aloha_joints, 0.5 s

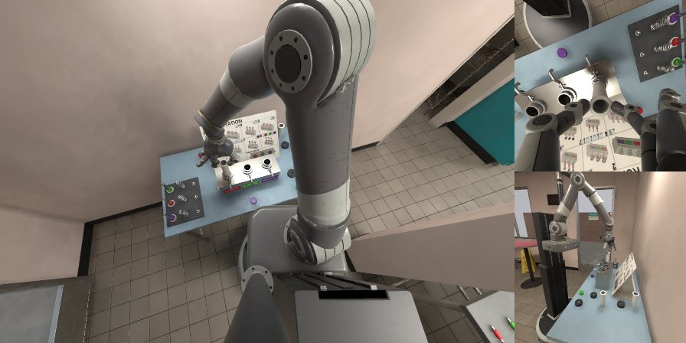R joints -23 23 21 121 -22 41 -42, 400 309 262, 2 4 -100, 12 99 5, 34, tips 0 -29 175, 30 107 171, 0 28 177, -30 107 171. Torso joints 883. Base. Head 0 63. Camera 3 157 944, 45 0 -89, -1 -100 0
[-0.403, 0.394, 0.364, 2.118, -0.386, 0.719, -0.735, 0.23, 0.000, -0.029, 0.175, 0.030, 0.107, 0.171, 0.000, 0.028, 0.177, -0.030, 0.107, 0.171, 0.883, 0.000, 0.000, 0.000, -0.008, 1.102]

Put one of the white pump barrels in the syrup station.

[-0.413, 0.407, 0.358, 2.121, -0.393, 0.704, -0.718, 0.13, 0.000, -0.009, 0.168, 0.030, 0.109, 0.170, 0.000, -0.003, 0.165, -0.030, 0.109, 0.170, 0.883, 0.000, 0.000, 0.001, -0.007, 1.102]
